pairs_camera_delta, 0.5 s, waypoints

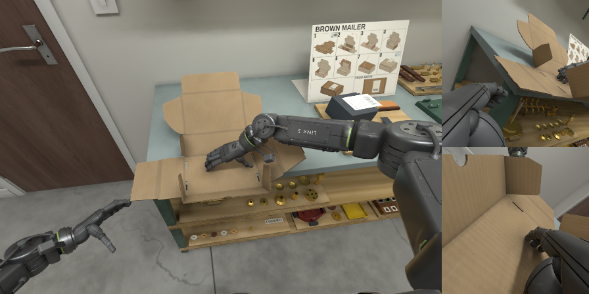R 28 73 664, -2 66 75, -99 6 -8, 81, tips 13 -31 89, 18 110 90, 3 111 91, -11 110 88, -26 106 69. L -272 217 569, 93 26 27, -1 75 -66, 81, tips 12 27 94, 18 -106 94, 3 -106 95, -11 -106 92, -25 -102 74. Base. Head -8 49. Camera 544, 0 -66 -75

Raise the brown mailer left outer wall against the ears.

R: position x=+1 y=+7 z=+8 rotation rx=-0.5 ry=+0.8 rz=-0.7 grip=-1 thumb thumb_x=+1 thumb_y=+7 thumb_z=+5 index index_x=+0 index_y=+0 index_z=+0 middle middle_x=+0 middle_y=-7 middle_z=+4 little little_x=+0 little_y=+0 little_z=+0 | L: position x=+30 y=-54 z=-46 rotation rx=+0.1 ry=-0.4 rz=+0.0 thumb thumb_x=+0 thumb_y=-6 thumb_z=+4 index index_x=+0 index_y=+7 index_z=+4 middle middle_x=+0 middle_y=+6 middle_z=+5 ring ring_x=+0 ring_y=+6 ring_z=+5 little little_x=+1 little_y=+5 little_z=+5 | base forward=+0 left=+0 turn_left=+0.0
